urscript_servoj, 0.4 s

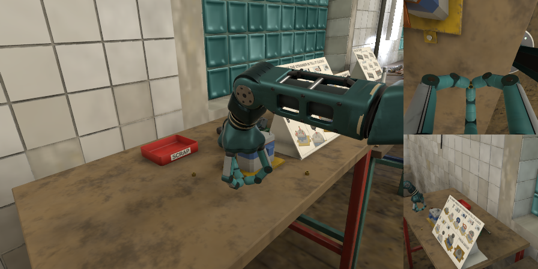R joints -8 4 93 -18 -61 -153, 465 22 44, -1 -1 -100, -96 27 0, 5, tips 0 -11 136, 10 6 136, -8 5 136. Torso joints 841. Base. Camera 101 353 346, 79 -51 -34, -56 -83 -8
servoj([-0.1364, 0.0663, 1.6288, -0.3060, -1.0676, -2.6722])
rq_move(246)
set_thumb([0.000, -0.011, 0.136])
set_index([0.010, 0.006, 0.136])
set_middle([-0.008, 0.005, 0.136])
set_torso([0.841])
set_base([0.000, 0.000, 0.0000])

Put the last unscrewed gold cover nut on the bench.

servoj([-0.2299, 0.0202, 1.5451, -0.3610, -0.9582, -2.5721])
rq_move(255)
set_thumb([0.000, -0.006, 0.132])
set_index([0.002, 0.004, 0.131])
set_middle([-0.003, 0.002, 0.132])
